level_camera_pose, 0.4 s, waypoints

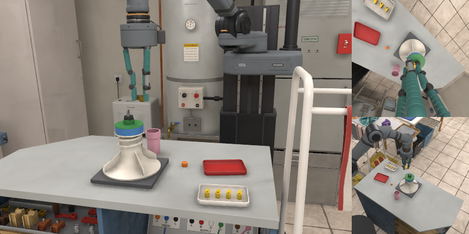R -102 184 875, -1 100 -1, -39 -1 -92, 27. Camera 436, -1 28 96, 100 2 0
R474546469499600499461499408027

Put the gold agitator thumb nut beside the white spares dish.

R491551463499600500451499413021
